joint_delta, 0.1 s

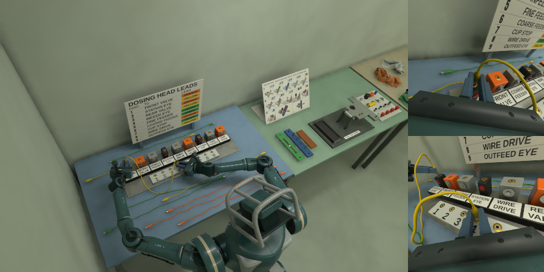R joints 78 18 -92 87 -157 38 65, 620 77 63, 74 53 -42, 58 -81 0, 13. L joints 80 50 -82 56 -53 29 -48, 731 352 105, 81 -42 -41, -46 -89 0, 13. Torso joints 312. Base. Camera -211 456 1451, 53 -34 -77, -47 -88 7

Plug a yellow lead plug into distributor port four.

R484496502489485493502496 L483494511489507498481495
